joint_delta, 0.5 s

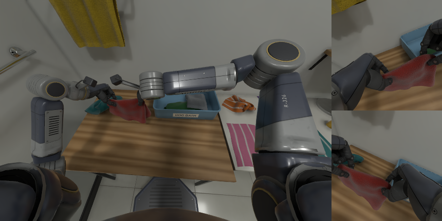R joints 6 106 -96 98 64 -69 109, 461 121 226, 0 34 -94, 100 -2 -1, 0, tips 15 37 123, 17 59 125, 7 45 63, -10 43 56, -22 42 51. L joints 62 50 -46 113 60 -96 27, 466 247 218, 0 -34 -94, -100 2 -1, 1, tips 15 -34 125, 16 -56 126, 7 -45 63, -10 -43 56, -22 -42 51. Torso joints 501. Base. Head 0 52. Camera 109 1 615, 61 0 -79, 0 -100 0

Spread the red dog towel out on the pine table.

R354446454469454475591499t500508497i501490497m500500501r500500500l501499500 L679386496531525443334499t500492498i502507498m500500501r500501502l501501501 B500500500
